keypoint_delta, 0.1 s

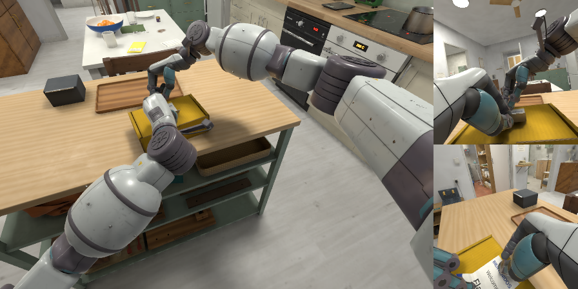R -204 417 612, -20 82 -54, -93 1 36, 0, tips 22 45 153, 24 70 155, 8 55 93. L -160 413 533, -5 69 72, 60 60 -53, 0, tips 22 -46 153, 25 -62 154, 9 -56 80. Base. Camera 515, 0 72 69, 100 0 0

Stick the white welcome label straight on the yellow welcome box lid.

R500508500503499497495499501t500500500m500500500 L500500500500501500500501500t502492498i501504498m500500500 B500500500
